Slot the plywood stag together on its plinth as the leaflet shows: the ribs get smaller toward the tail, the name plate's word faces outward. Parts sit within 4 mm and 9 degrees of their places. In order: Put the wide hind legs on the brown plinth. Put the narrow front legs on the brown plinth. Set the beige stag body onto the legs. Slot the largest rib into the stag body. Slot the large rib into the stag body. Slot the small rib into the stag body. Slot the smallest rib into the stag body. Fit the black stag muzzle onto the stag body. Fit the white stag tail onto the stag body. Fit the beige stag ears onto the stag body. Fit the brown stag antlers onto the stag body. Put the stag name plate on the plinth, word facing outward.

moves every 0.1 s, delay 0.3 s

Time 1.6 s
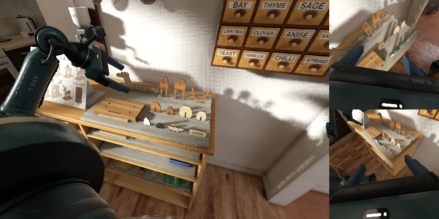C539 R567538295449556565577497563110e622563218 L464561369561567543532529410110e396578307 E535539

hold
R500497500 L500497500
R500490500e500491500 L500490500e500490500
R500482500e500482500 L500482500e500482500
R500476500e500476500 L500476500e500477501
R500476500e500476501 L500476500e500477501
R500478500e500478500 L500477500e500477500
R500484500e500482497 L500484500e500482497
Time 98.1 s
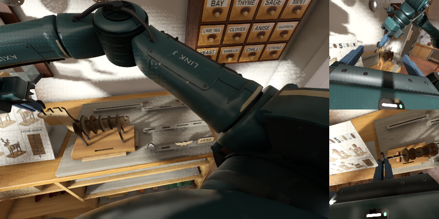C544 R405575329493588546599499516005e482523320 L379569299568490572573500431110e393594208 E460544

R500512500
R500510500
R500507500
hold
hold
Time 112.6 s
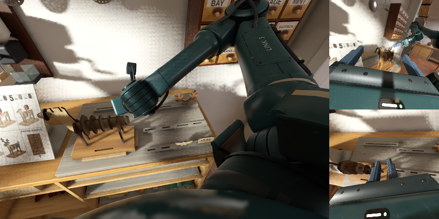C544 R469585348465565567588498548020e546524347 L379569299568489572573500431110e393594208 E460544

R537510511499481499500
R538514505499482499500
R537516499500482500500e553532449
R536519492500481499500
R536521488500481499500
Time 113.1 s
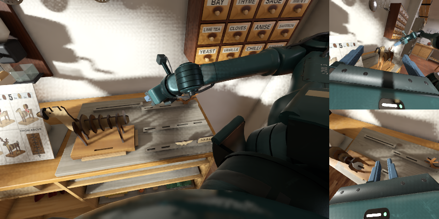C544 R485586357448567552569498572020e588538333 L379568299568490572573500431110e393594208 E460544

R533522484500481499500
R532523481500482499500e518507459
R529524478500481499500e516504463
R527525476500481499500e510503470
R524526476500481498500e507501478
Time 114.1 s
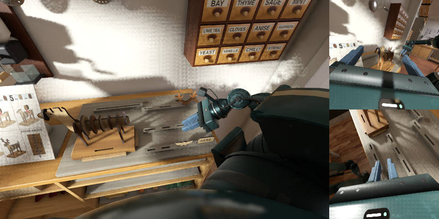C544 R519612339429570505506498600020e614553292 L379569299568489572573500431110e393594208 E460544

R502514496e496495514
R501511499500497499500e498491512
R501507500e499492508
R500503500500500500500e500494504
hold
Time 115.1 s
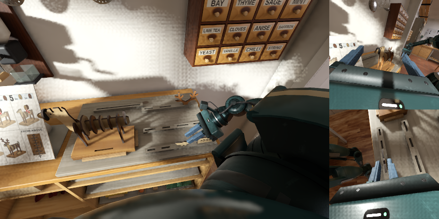C544 R523623334430571490484499599020e613551297 L379569299568489572573500431110e393594208 E460544

R500514500e496497511
R500509500e497497508
R500505499e499495505
hold
hold
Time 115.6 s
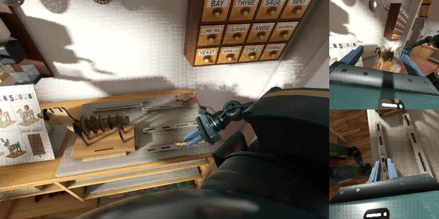C544 R523629334430571489484500599020e611549302 L378569299568490572573500431110e393594208 E460544

hold
R500500500500500500480
hold
hold
hold
hold
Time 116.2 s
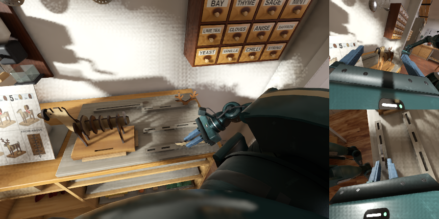C544 R523630334430571489484499599016e611548304 L379569299568490572573500431110e393594208 E460544

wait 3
R500498500
R501495500e500496500
R501491500e501492499
R499488501500501500500
R494486504500507500500
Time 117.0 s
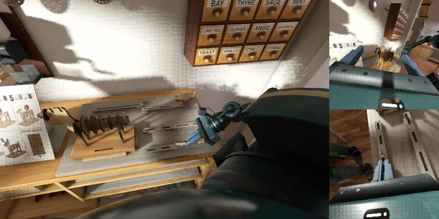C544 R522629334430571489484499599005e611548303 L379569299568489572573500431110e393594208 E460544

R487484508500513500500
R479480511500517500500
R472476513500517500500e495492511
R468475512500515500500e492496516
R467475512500514501500e491500519
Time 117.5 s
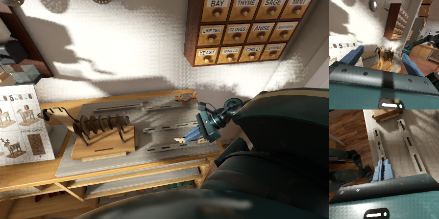C544 R520623336430571496494499600005e611544302 L379569299568490572573500431110e393594208 E460544

R466475511499514501500e489505522
R464474510499515500500e486511525 Le501501500
R463474510500515500500e480509530
R460472511501517500500
R457472509500518500500
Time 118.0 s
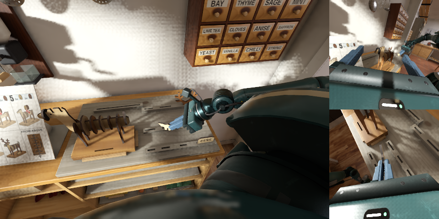C544 R504610342431571515520499598005e607543311 L379569299568489572573500431110e393594208 E460544

R455471507500518500500
R455472505500517500500e442486546
R455474503500517501500e434482540
R455474502500518501500e430480534
R454475499500518500500
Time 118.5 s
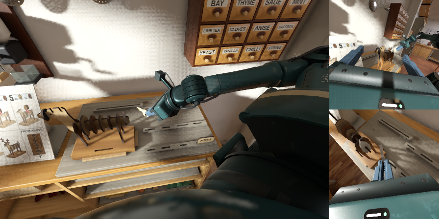C544 R482595347439571534548499588005e589544332 L379569299568490572573500431110e393594208 E460544

R453475496499517500500
R453478493500517500500
R454478491500517500500
R453479488500517500500e425483492
R454480485500516500500e428483484
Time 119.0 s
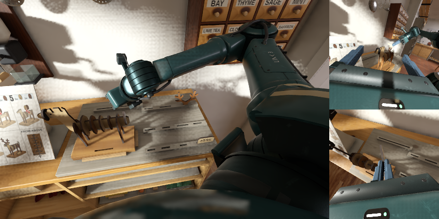C544 R457582347452571552573500568005e552534348 L379569299568490572573500431110e393594208 E460544

R455483482501516500500e432486478
R457486481501516500500
R462489481500517500500
R468494481500516501500
R476500484500513501500
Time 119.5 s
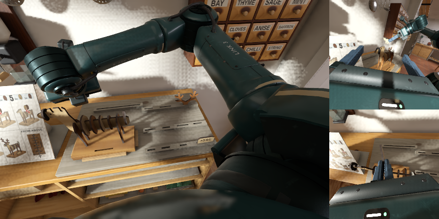C544 R433571341470571564590500543005e514526343 L379569299568490572573500431110e393594208 E460544

R484505487500510500500e473498478
R492508494500506500500e485495486
R497508498e495495494
R500506501
hold
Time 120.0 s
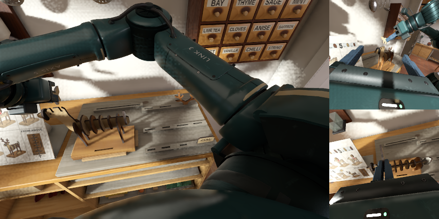C544 R418569332488571569598500518005e490525329 L379569299568490572573500431110e394594208 E460544

hold
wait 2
R500502500501500500500
R500504500
R500507500501500500500
R500508500
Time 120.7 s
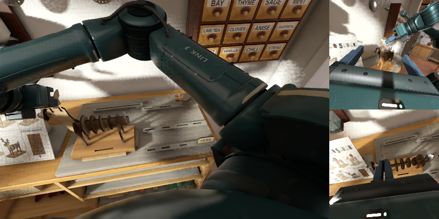C544 R417571331489571570599500516005e489524328 L379569299568489572573500431110e393594208 E460544

R500510499
R500512499
R500510500
R500506500
R500503500
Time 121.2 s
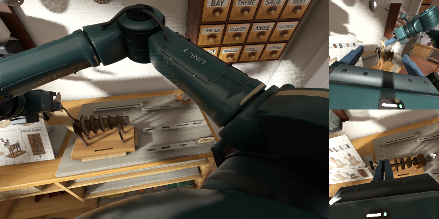C544 R417575331489570571599500516005e489525328 L379569299568490572573500431110e393594208 E460544

hold
hold
hold
R500504500
R500508500
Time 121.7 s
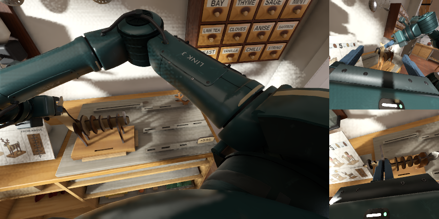C544 R417578331489570571599500516005e488527328 L379569299568490572573500431110e393594208 E460544

R500508500
R500504500500500500510
R500502500500500500508
hold
hold
hold
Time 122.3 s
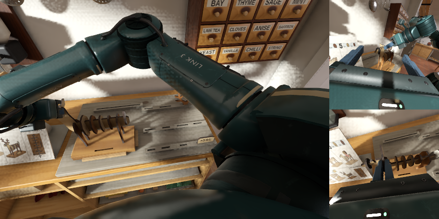C544 R417580331489570571599500516011e488528328 L379569299568490572573500431110e394594208 E460544

hold
R500495498
R500490496
R501483493
R503480493500501500500
R513486503500508500500e504483498
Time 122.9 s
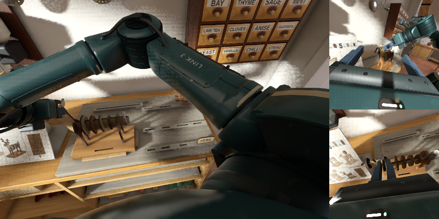C544 R417579331489570571599500516013e488528328 L379569299568490572573500431110e394594208 E460544

R524496516500515500507e508480500
R533504527500519500500e513482505
R538508533500520500500e518487510
R541509534500520500500e521489512
R543510534500519500500e521491512
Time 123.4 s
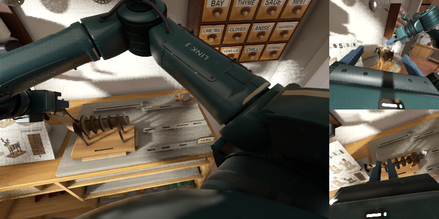C544 R424574333499570572600500502020e490521327 L379569299568489572573500431110e394594208 E460544

R544511533500519500500e522497514
R543511532500519500500
R543512531499520500500
R544512530499520499500
R544513529500520499500
